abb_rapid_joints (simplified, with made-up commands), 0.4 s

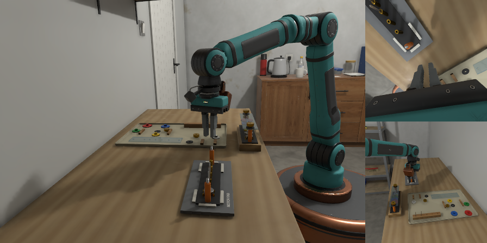R joints -25 11 93 0 75 155, 702 293 895, 0 0 -100, 76 -65 0, 14. Camera 871 1058 1160, -10 -96 -27, -99 12 -5
MoveAbsJ [-24.5,11.1,93.4,0.1,75.2,154.7], v10, fine, tool0;
g_MoveTo 13.8;

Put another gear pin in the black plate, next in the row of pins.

MoveAbsJ [-16.5,5.2,100.6,-0.2,74.0,146.8], v300, fine, tool0;
